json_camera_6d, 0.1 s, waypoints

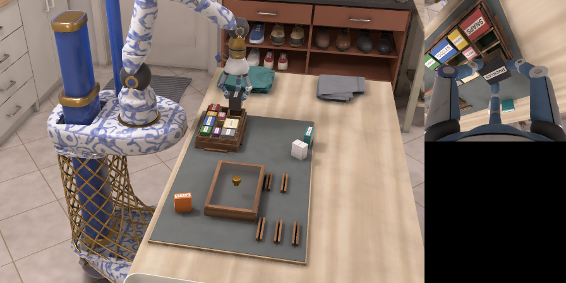R 88 -174 1900, -1 85 53, 95 -16 26, 49, tips 0 -33 147, 26 15 146, -30 17 146. Base. Camera 1038, 0 -83 -55
{"arm": {"position": [0.088, -0.174, 1.900], "rotation": [-0.301, -0.510, 0.806, 0.954, -0.156, 0.257], "gripper": 0.049, "thumb": [0.000, -0.033, 0.147], "index": [0.026, 0.015, 0.146], "middle": [-0.030, 0.017, 0.146]}, "base": [0.000, 0.000, 0.000]}

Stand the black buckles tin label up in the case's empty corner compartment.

{"arm": {"position": [0.088, -0.173, 1.901], "rotation": [-0.301, -0.510, 0.806, 0.954, -0.157, 0.257], "gripper": 0.035, "thumb": [0.000, -0.023, 0.144], "index": [0.018, 0.010, 0.143], "middle": [-0.019, 0.008, 0.142]}, "base": [0.000, 0.000, 0.000]}
